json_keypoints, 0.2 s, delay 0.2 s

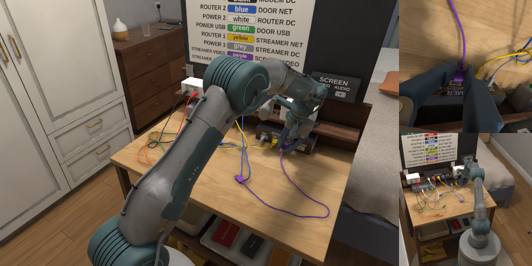R 665 -203 39, 11 24 -97, 16 95 25, 19. Base. Camera -169 -275 645, 74 37 -56, 41 -91 -5
{"arm": {"points": [652.0, -231.9, 155.2, 661.7, -221.9, 34.4, 667.9, -185.1, 44.2]}, "base": [0.0, 0.0, 0.000]}

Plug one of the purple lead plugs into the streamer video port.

{"arm": {"points": [653.8, -232.3, 146.7, 664.3, -218.0, 27.1, 669.0, -190.0, 34.5]}, "base": [0.1, 0.0, 0.000]}
